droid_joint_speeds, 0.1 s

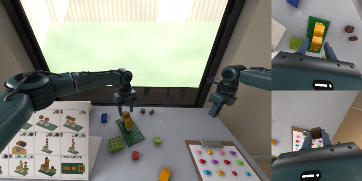R joints 103 51 -110 74 100 -83 -8, 545 -367 880, 1 -1 -100, 49 -87 1, 30. L joints 95 14 -104 64 100 -80 79, 567 75 849, 0 0 -100, 51 -86 0, 51. Torso joints 304. Base. Camera 119 4 1256, 85 4 -52, 4 -100 0

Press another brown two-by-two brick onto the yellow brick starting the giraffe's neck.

[0.03, 0.00, 0.01, 0.00, 0.01, -0.04, -0.01, 1.00, 0.50, -0.03, -0.10, -0.04, 0.43, -0.25, -0.07, 0.53, -0.020, 0.000, 0.000, 0.00]
